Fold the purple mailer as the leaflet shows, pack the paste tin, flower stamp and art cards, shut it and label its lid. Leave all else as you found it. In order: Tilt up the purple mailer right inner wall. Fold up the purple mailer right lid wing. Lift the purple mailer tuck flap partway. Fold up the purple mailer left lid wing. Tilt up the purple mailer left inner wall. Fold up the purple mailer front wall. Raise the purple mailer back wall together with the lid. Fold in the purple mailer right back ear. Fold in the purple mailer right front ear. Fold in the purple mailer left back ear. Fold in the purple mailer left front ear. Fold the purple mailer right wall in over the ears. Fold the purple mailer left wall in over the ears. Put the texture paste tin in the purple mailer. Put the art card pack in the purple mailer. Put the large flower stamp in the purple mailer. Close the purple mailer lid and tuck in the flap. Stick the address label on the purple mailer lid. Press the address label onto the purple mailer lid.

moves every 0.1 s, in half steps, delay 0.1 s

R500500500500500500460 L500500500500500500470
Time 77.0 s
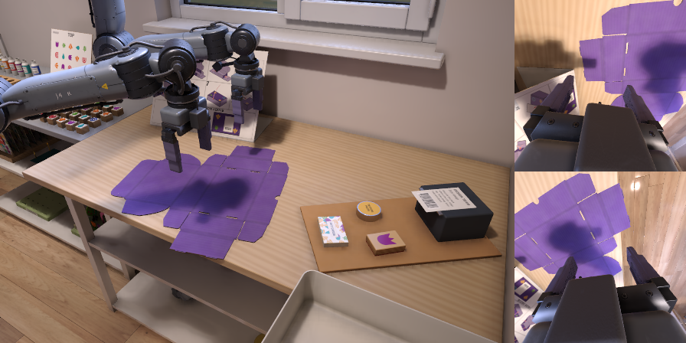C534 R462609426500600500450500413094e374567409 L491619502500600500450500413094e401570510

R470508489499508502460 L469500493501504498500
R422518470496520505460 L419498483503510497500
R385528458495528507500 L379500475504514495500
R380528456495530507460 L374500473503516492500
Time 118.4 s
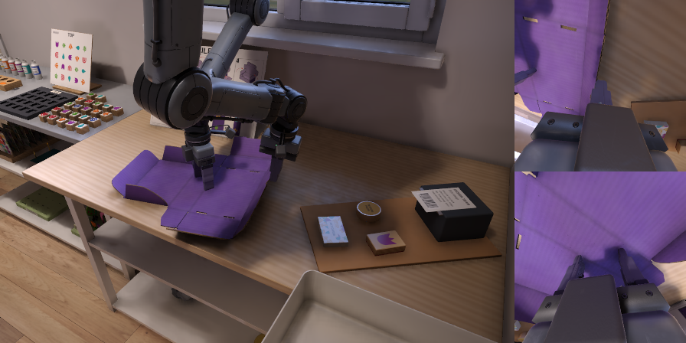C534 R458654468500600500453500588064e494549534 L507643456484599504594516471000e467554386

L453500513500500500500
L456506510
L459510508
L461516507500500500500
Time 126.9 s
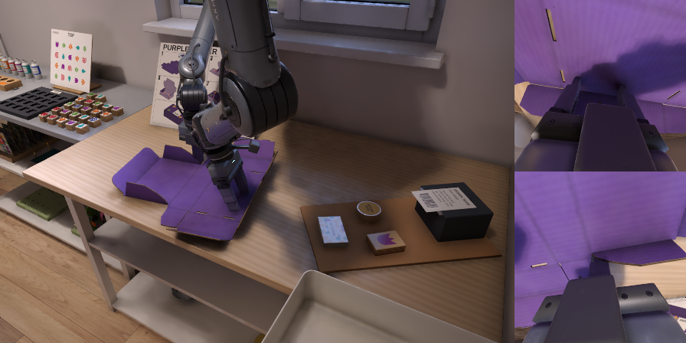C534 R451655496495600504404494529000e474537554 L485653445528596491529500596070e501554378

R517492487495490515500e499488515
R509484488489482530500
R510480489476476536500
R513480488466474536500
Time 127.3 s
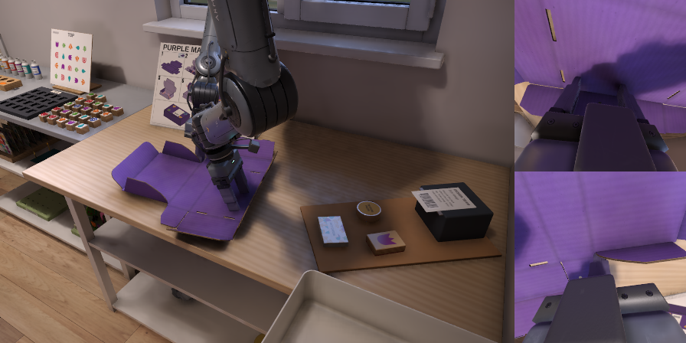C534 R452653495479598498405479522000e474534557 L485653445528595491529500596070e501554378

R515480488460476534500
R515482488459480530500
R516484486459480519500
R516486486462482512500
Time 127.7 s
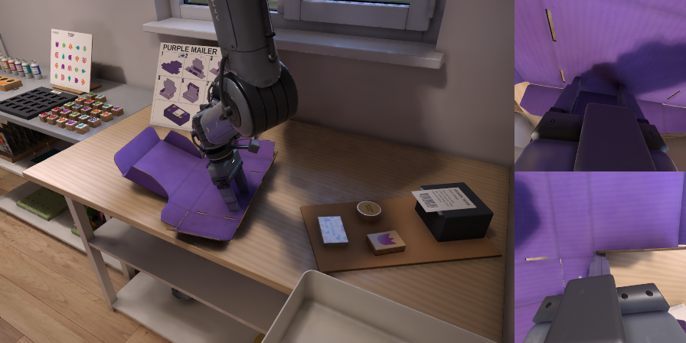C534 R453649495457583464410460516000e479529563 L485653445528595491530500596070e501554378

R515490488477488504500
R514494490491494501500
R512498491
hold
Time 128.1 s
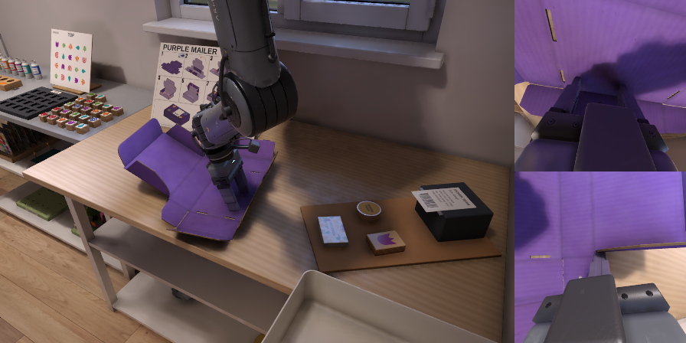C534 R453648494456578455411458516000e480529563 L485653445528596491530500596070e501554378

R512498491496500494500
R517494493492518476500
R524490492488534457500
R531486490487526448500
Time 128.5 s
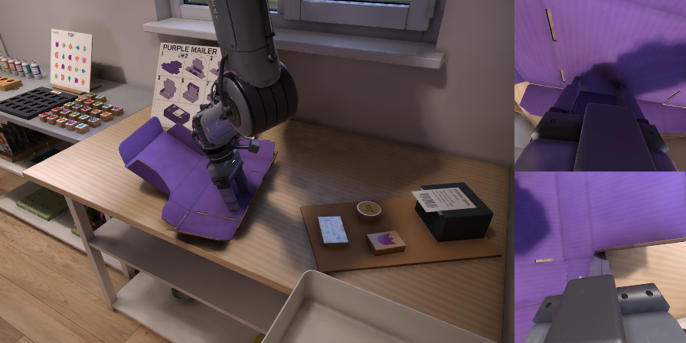C534 R454647494460581457409469526000e480528564 L485653445528596491530500596070e501554378

R535486487485508448500
R540488483487486453500e457476512
R545492480492472463500
R551496478499470491500
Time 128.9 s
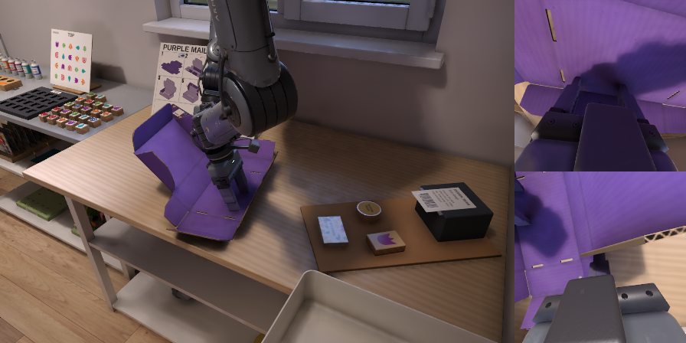C534 R458644493487586451404502529000e474522569 L485653445529595491530500596070e501554378

R554502475502470518500
R556508474504470525500
R542510479504470523500
R523504489503470522500
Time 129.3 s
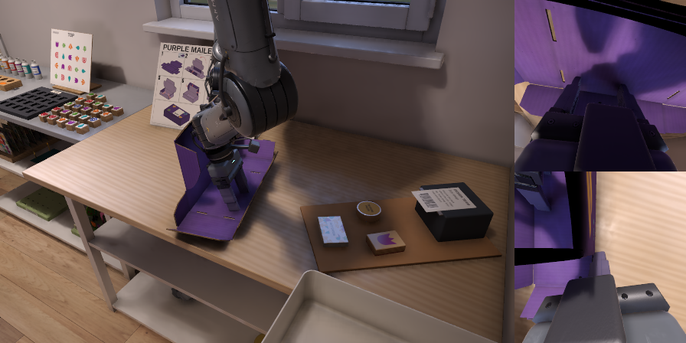C534 R466644489486586451401488506000e474522568 L485653445528596491530500596070e501554378

R530508487501470522500
R532512488501470520500
R533516486503470516500
R532520488503470514500
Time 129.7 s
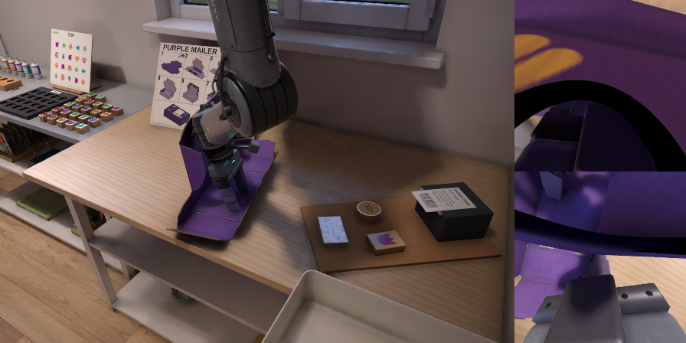C534 R469644487483584448404473489000e475524567 L485653445528595491530500596070e501554378

R532524488505470515500 L499518497500498500500
R527526489507470515500 L499518497496498492500
R520526492507472515500e489520479 L499516497495498485500
R512520496505482508500 L499516497493498483500
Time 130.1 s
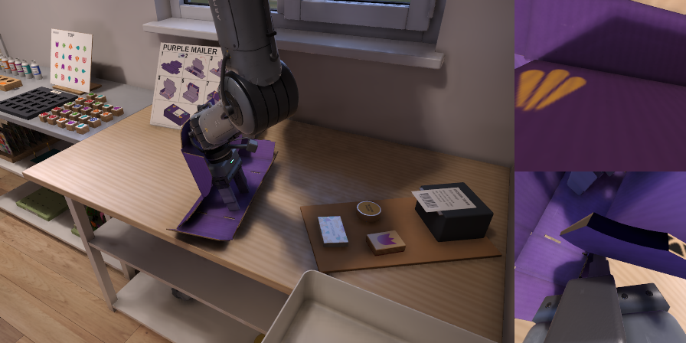C534 R473647485484583447413463469000e475526565 L485653445533594490530500596070e501554380

R504512499504496501500 L499516497493498483500
R494498506499522485500
R480486514496546469500 L501518496499498497500
R470484519497556461500
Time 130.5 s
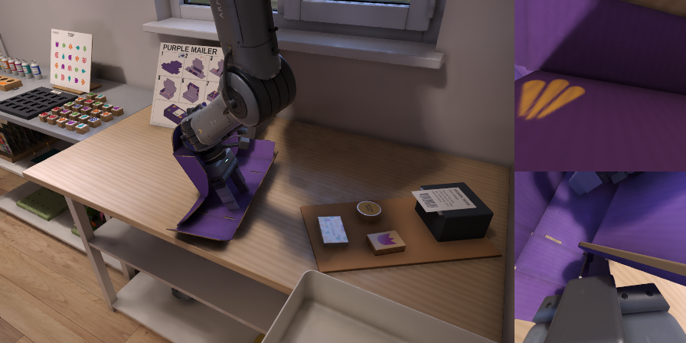C534 R471646486485584448406471480000e474525566 L485653445542590487530500596070e500554387

R465488521498558459500
R454498526498550459500
R445508533497540463500
R445514535499528485500
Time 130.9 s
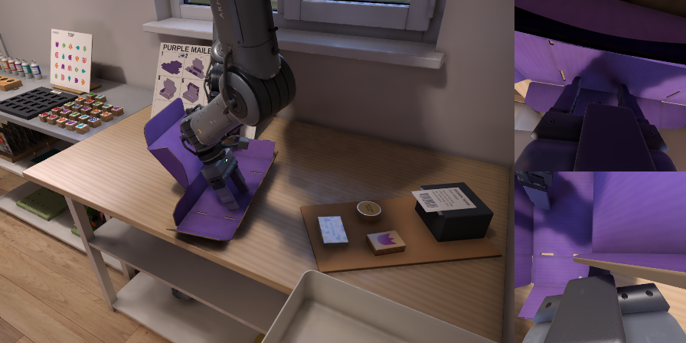C534 R463645491490586451401497514000e474522568 L485653445542590487530500596070e500554387

R457514531502516505500
R478510520503508510500
R488504510
hold
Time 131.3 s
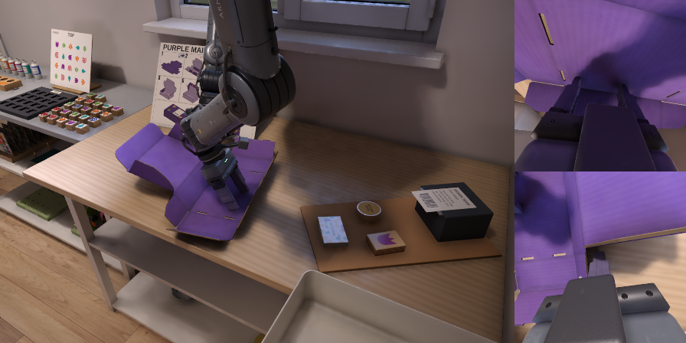C534 R456647496485587453403497525000e473522568 L485653445542590487530500596070e500554387

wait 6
R500500500
hold
hold
hold
R507506509514500484500
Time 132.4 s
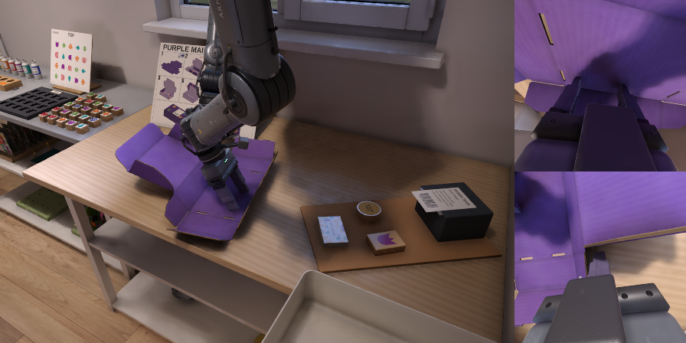C534 R456647496485587453403497525000e473522568 L485653445542590487530500596070e500554387

R516512521531498469500e460498492
R516510527537498462500
R520508528536498464500
R522504521523498478500
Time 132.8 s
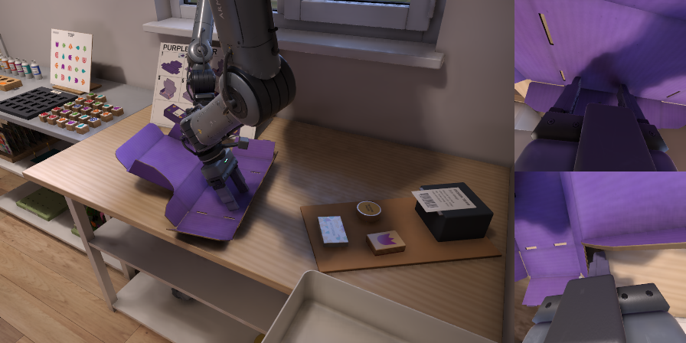C534 R460650501508596475405515526000e465523565 L485653445542590487530500596070e500554387

R527500514509498493500
R541492511506500502500
R547482504507502511500
R557480489508502513500
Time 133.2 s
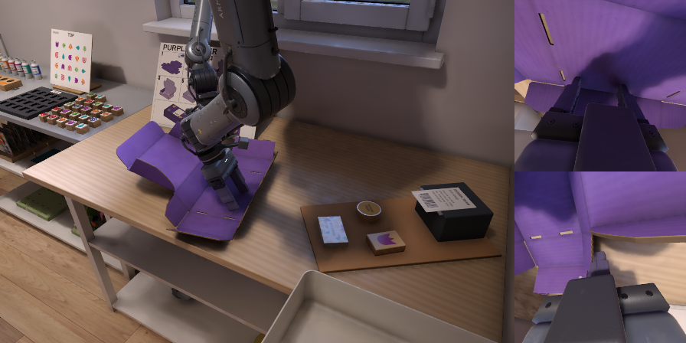C534 R466648503509598480405514527000e466522566 L485653445542590487530500596070e500554387

R557482467509502512500
R541488445509502512500
R526494435510502514500e505540468
R509500435511502517500e499546457
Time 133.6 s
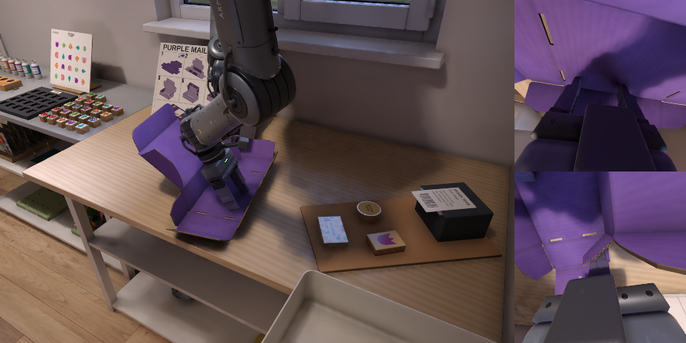C534 R476645492497599487404501529000e472527564 L485653445542590487530500596070e500554387

R497506444510502519500
R482512449508502513500
R472518454504502508500
R458522463
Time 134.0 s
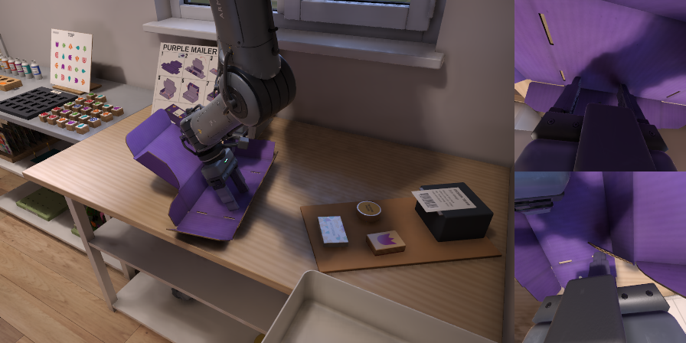C534 R474647482488599493405491530000e472534556 L485653445542590487530500596070e500554387

R456522475
R468514488
R493504495
R535496491497498490500
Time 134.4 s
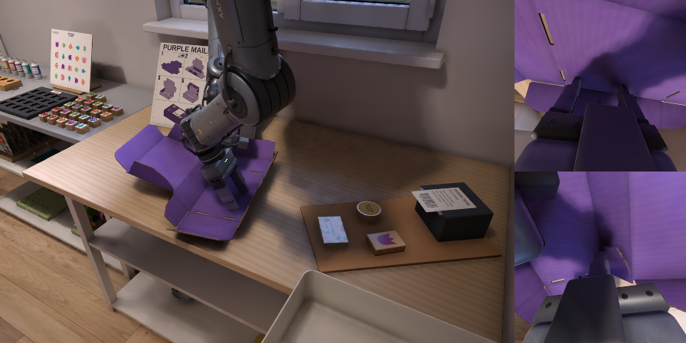C534 R467650477487599493405490531000e470538551 L485653445542590487530500596070e500554387

R571488481494496481500
R575480480495498485500e516502502
R561470484e509500503
R539438491503500499500e507488517
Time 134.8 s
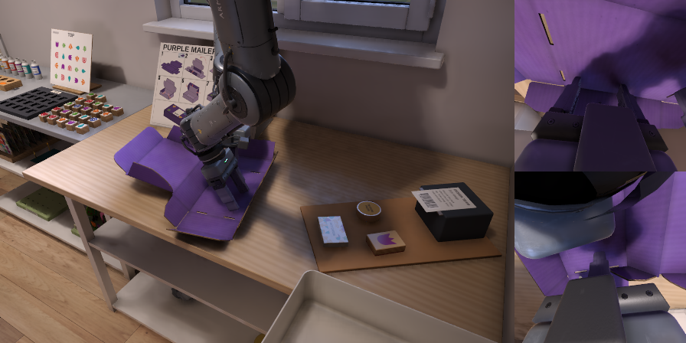C534 R482646473497599490404500529000e473538551 L485653445542590487530500596070e500554387

R523414500504500499500e504478531
R535428515503500503500e493478525
R562456529504502508500e480490508
R578480537505502510500
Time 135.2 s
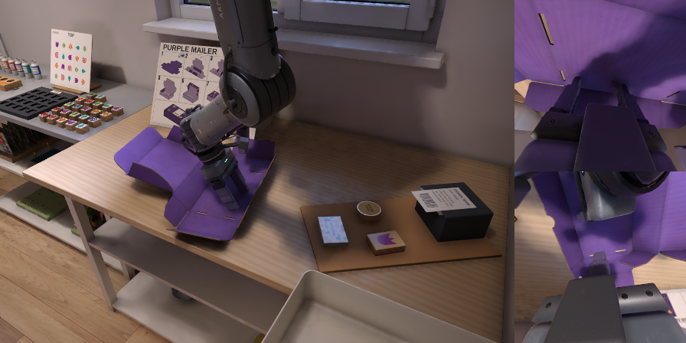C534 R489632474495600492404498529000e473535556 L485653445542590487530500596070e500554387

R586500540504500512500e492530459
R591518535504500512500e543544452
R601536522507502515500e604550448
R591556507507502515500e630540451
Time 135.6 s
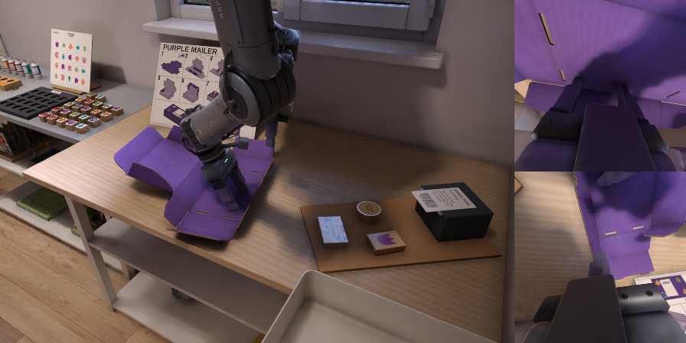C534 R509633482487599495405489529000e474540550 L485653445542590487530500596070e500554387

R551580501505502508500e606516472
R505582510e556502493
R476548525
R466512536499500497500
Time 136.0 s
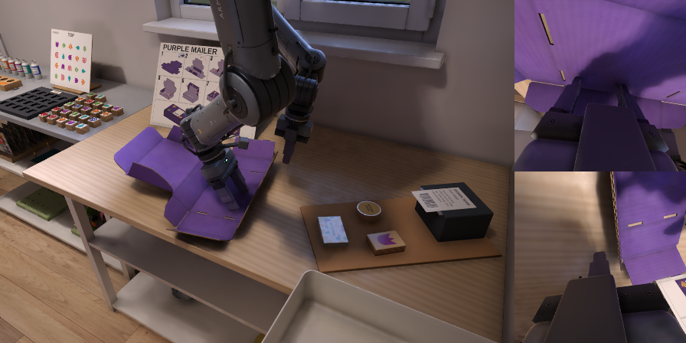C534 R517649483481598499406482530000e495545543 L485653445542590487530500596070e500554387

R457494536496500492500
R452488527496500488500
R441490517494500487500
R435492498492498487500
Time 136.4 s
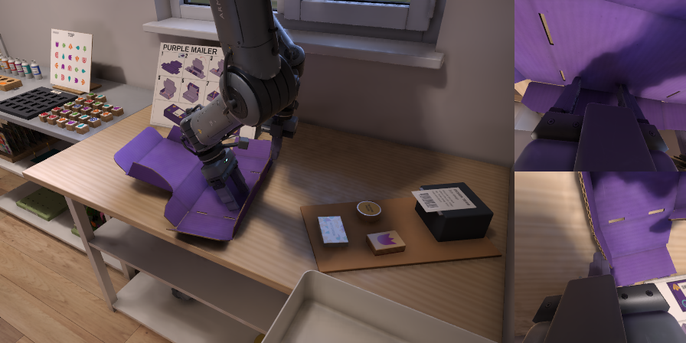C534 R508647490488599496405489530000e490539553 L485653445542590487530500596070e500554387

R435494474492498487500
R446496466494500487500
R471498481
R489500496e488500498
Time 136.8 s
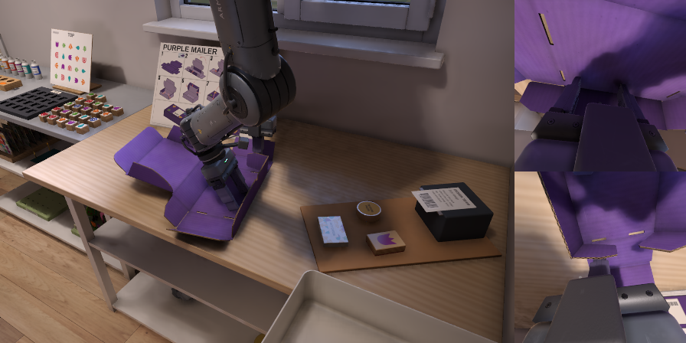C534 R496646485497600491404500530000e483534558 L485653445542590487530500596070e500554387

hold
hold
R490502480496498492500
R481506457493498485500
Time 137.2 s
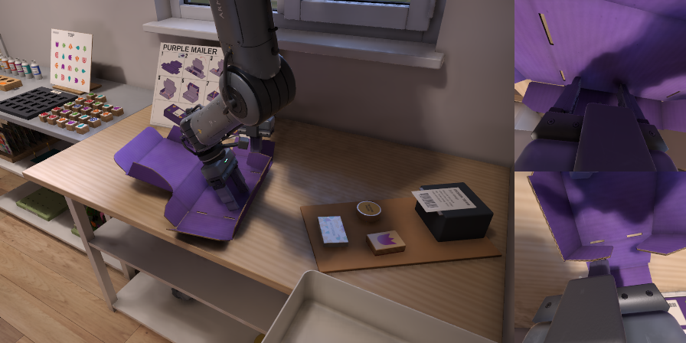C534 R496647485498600491404501529000e482534558 L485653445542590487530500596070e500554387

R486508446495498485500
R499510444497498490500
R515514446
R527516455
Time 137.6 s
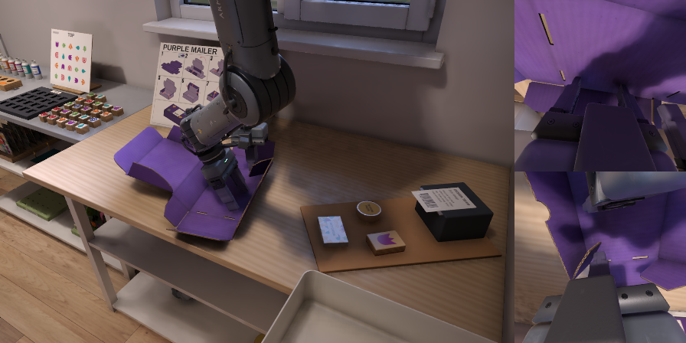C534 R494649473507599488404510528000e481539552 L485653445542590487530500596070e500554387

R522510474
R502502494499502502500
R466496511502502511500
R437494522508502518530
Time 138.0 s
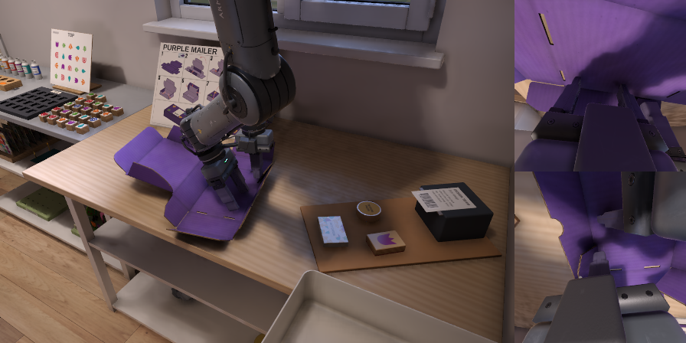C534 R495650469503599488404507529000e482542548 L485653445542590487530500596070e500554387

R431506526516500510500
R444520524520500499500
R467524516514500497500e490512480
R491520507
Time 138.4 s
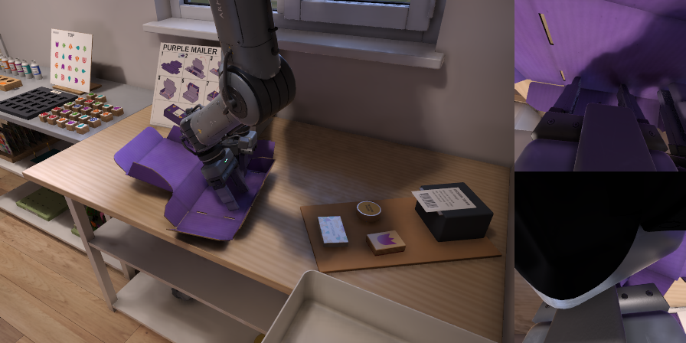C534 R482653473500600499404500529025e479543546 L485653445542590487530500596070e500554387

R506522506502500501500
R509522503 L501512496
L501480496
L498442495501502503460
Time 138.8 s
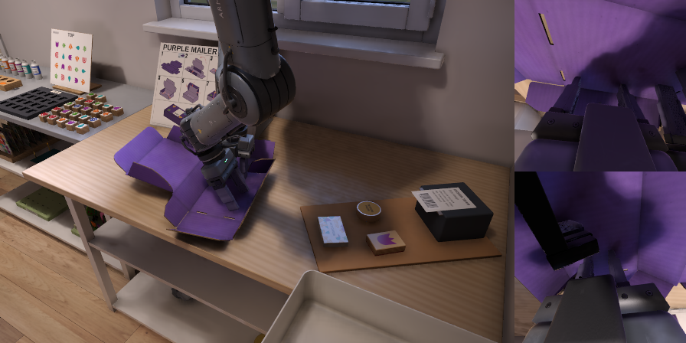C534 R482654474500600500404500529030e479544545 L485651444542590487529500596070e501554386

L486424491512526502460
L471430481524550504460
L457442467528560506500
L450456456528562506460
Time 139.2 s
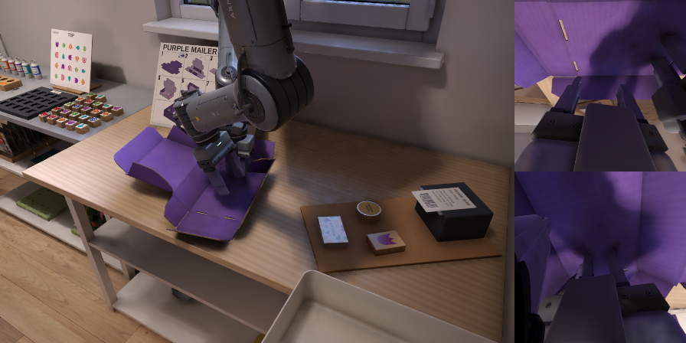C534 R482654474500600500404500529030e479544545 L479636441535593489556488582053e507552379

L444474450530564506460
L443488447530564506461
L441494445528562506500
L440498448528562506500
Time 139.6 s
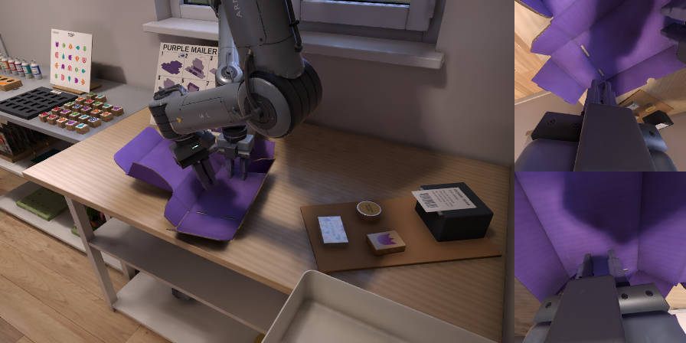C534 R482654474500600500404500529030e479544545 L468632431527596494585478548003e508552374

L434504459530562506500
L428508476530562506500
L425512501528560506500e433516508
L425514520525558507500
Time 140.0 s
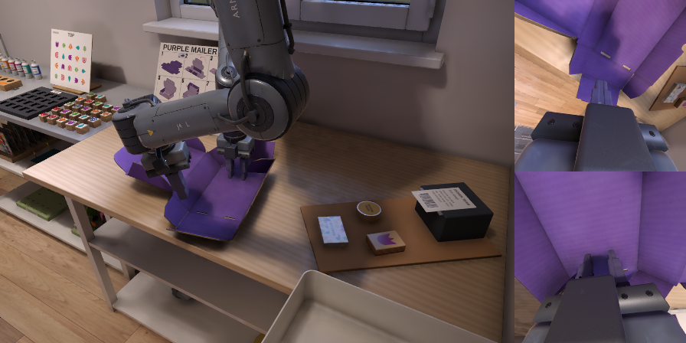C534 R482654474500600500404500529030e479544545 L453633424522597505597478498000e505553374

L425516526519544505500
L435522526512524502500
L463556519506510500500
L493586502
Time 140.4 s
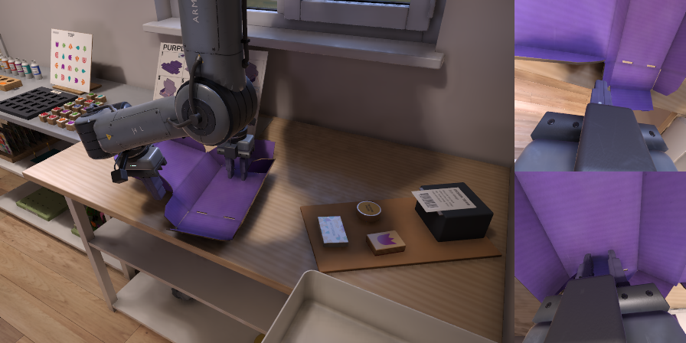C534 R482654474500600500404500529030e479544544 L437641431522597511593483468000e482555374

L503566492
L504528495
hold
L503502497
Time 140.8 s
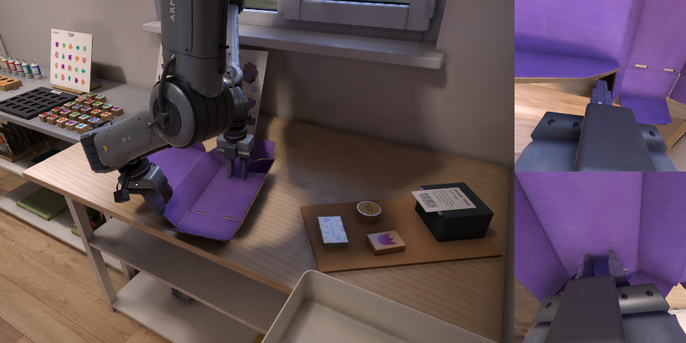C534 R482654474500600500404500529030e479543544 L437650430522597511593483468000e477555371

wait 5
L504500499
hold
hold
L503502499
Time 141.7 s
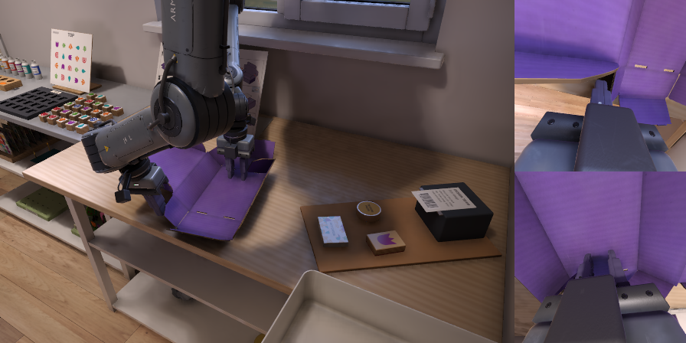C534 R482654474500600500404500530030e479543544 L438650430522597511593483468000e478555371

hold
L503500497
L510500491500502500500
L519500482499502502500
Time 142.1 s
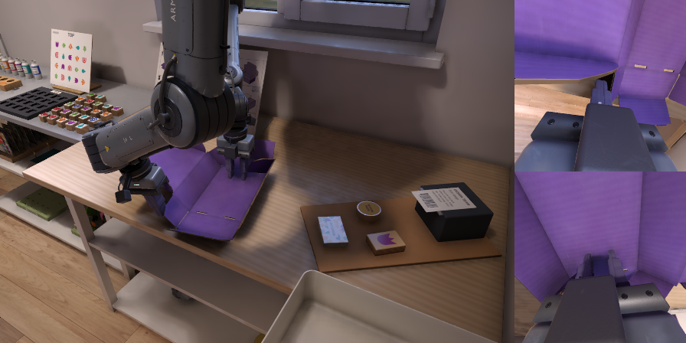C534 R482654474500600500404500530030e479543544 L438650430522597511593483468000e478555371

L530492470500500506500
L540482466502498511500
L556480476502498513500
L566480499501498515500
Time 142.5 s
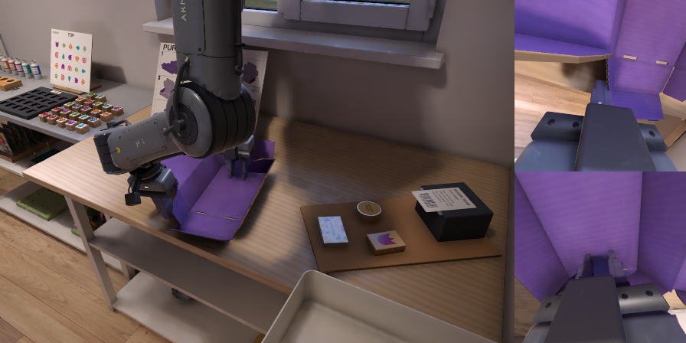C534 R482654474500600500404500529030e479543544 L445647424516598512594489469000e485554362

L567486526500498517500
L559492543498498516500
L544500550500498519500
L530508547501498520500
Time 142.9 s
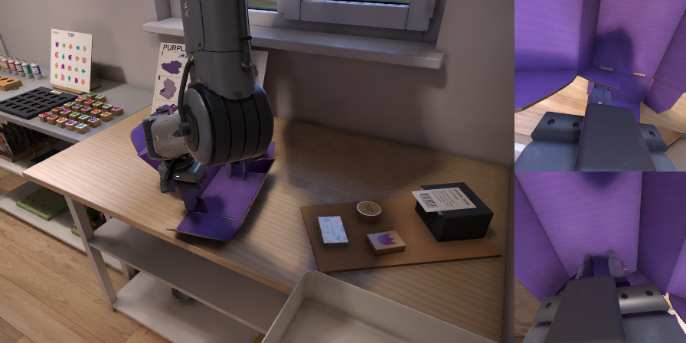C534 R482654474500600500404500529030e479543545 L458644431503599512595501470000e491551351

L515514546503498516500
L505520551
L490524552501500503500
L481524546
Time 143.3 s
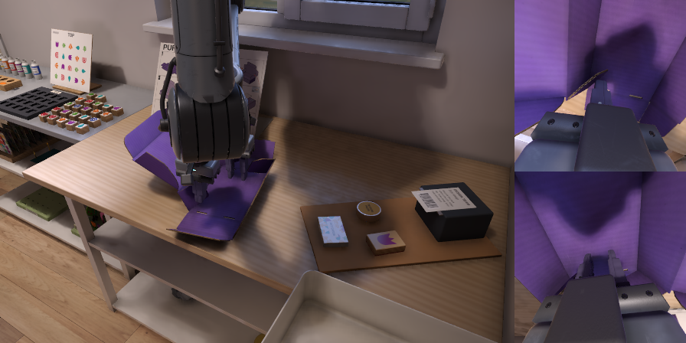C534 R482654474500600500404500529030e479543544 L460648441494599513595510471000e485552355

L486516527
L502504505
L539496486497502490500
L571488475494502481500
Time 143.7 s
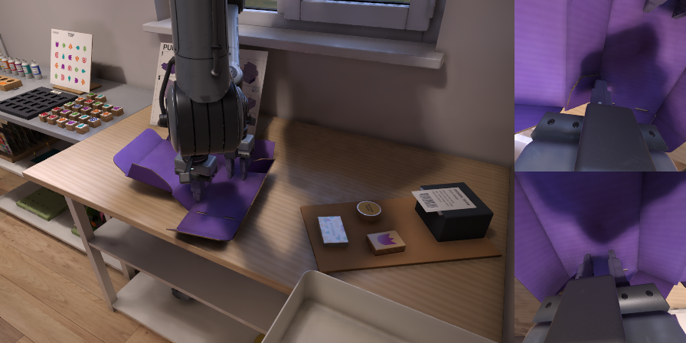C534 R482654474500600500404500529030e479543544 L459650446494599513595509471000e483554362

L578480473495500483500
L563470478
L540438485498500499500
L521412482495500502500
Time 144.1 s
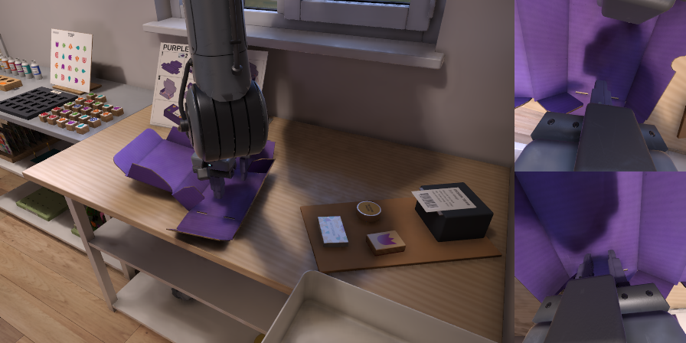C534 R482654474500600500404500529030e479543544 L474644441503599510595500470000e491552356

L528426457497500508500
L545456429502500511500
L558484410504500512500e443458411
L566508411504498512500e447464436
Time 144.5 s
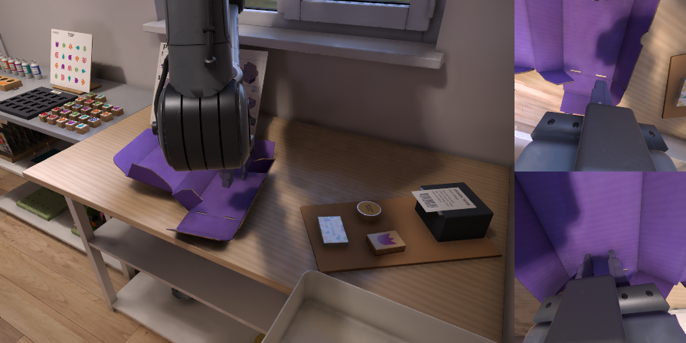C534 R482654474500600500404500529030e479543545 L483630428496599511595507470000e483544337

L579532418502498513500e465484474
L581552429501498515500
L554576458500500511500
L516588485
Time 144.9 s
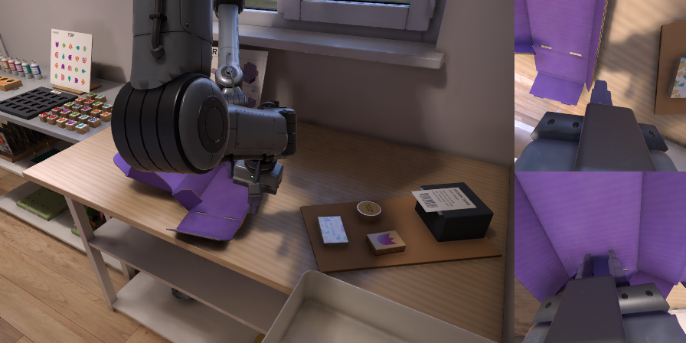C534 R482654474500600500404500529030e479544545 L497639414487598512595516472000e480543334

L477558494499500502500
L457518489
L447496489498500493500
L449488499497500486500
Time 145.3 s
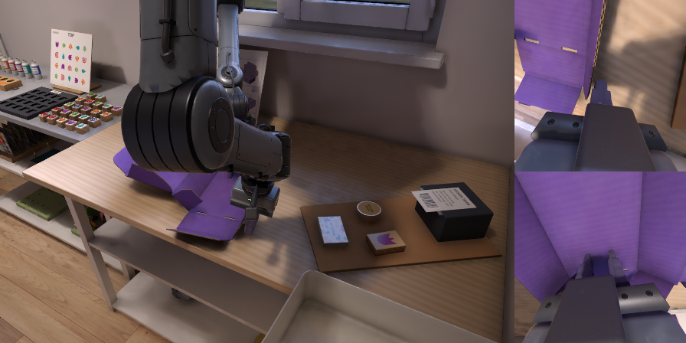C534 R482654474500600500404500529030e479544545 L491649412486598512594517471000e481544336

L444488514497500486500
L446490532497500486500
L458492551497500484500e497518531
L473496563498502482500
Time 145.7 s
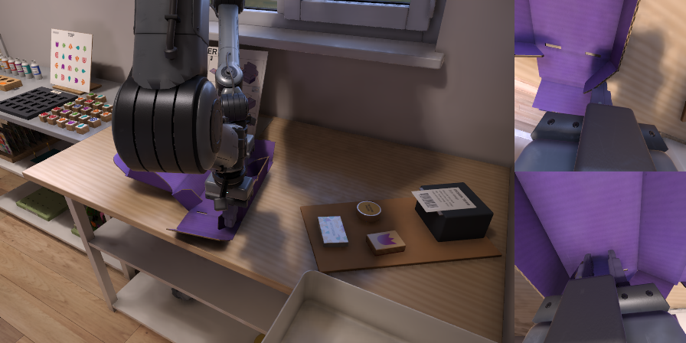C534 R482654474500600500404500530030e479544545 L480647419498600509595504471000e479544336

L489500564498502482500
L506502555497502480500
L522508551497502484500
L534512546499500491500
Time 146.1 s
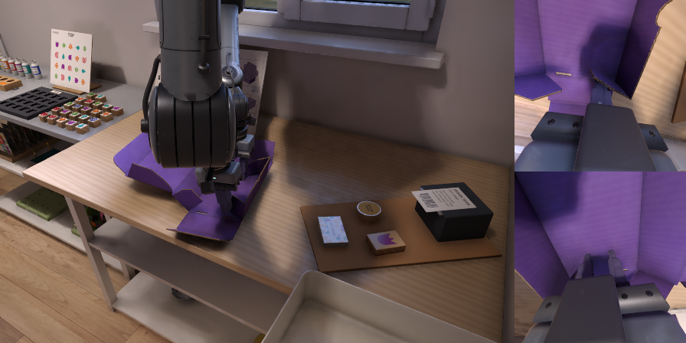C534 R482654474500600500404500530030e479543544 L480647431511599507595491469000e483550349

L547516536
L550516520
L533510508
L508502503
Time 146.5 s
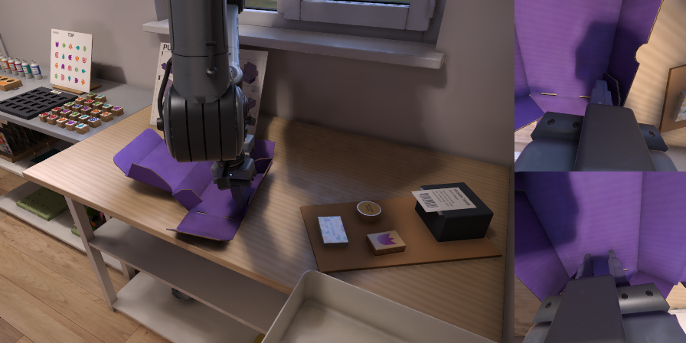C534 R482654474500600500404500529030e479544544 L488650436513599507595490469000e484552354

L471496511503498510500
L438490518506498519500
L427482518505498515500
L439470516500500506500
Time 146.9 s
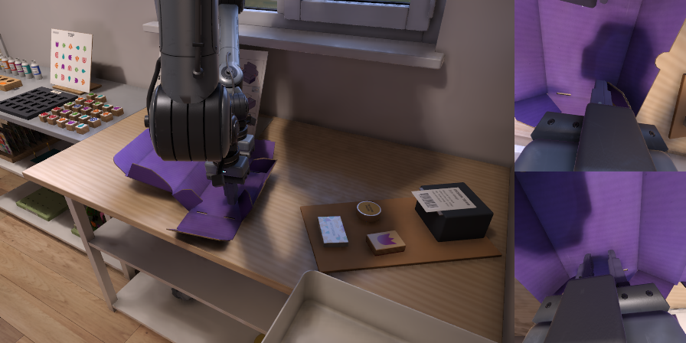C534 R482654474500600500404500529030e479544544 L479649439504599510595499470000e480552354

L461438509488500504500
L479414499481500506540
L484428475485500505540
L479460452493500502540
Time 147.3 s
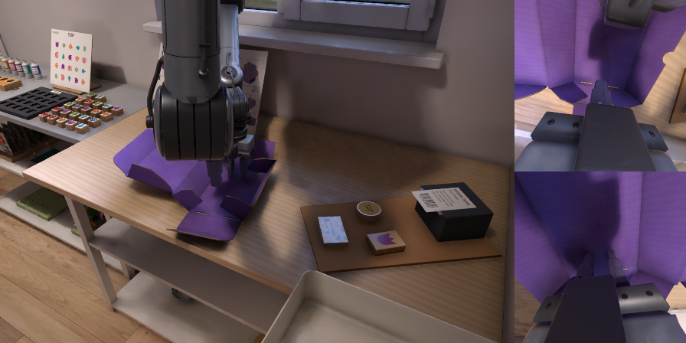C534 R482654474500600500404500529030e479544544 L471633440500600501595501470000e482552354

L477490447498500499540
L479508458500500500540
L487510472498500499540
L494504487498500499536
